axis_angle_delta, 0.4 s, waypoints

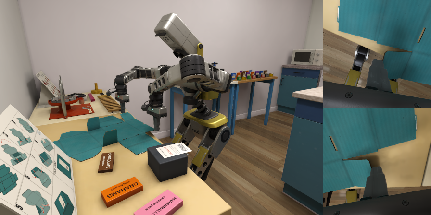R 344 -315 46, 0 -2 -100, 8 -100 2, 0. L 311 54 45, 0 2 -100, 9 -100 -2, 0. Base. Camera 783 815 432, -53 -80 -29, -83 56 -2

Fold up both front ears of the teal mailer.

right position: -0.1 0.7 1.2; rotation: 0.95 0.15 0.28 1.0
left position: 0.1 -0.8 1.3; rotation: -0.99 -0.10 -0.12 1.0
base: 0.0 0.0 0.0
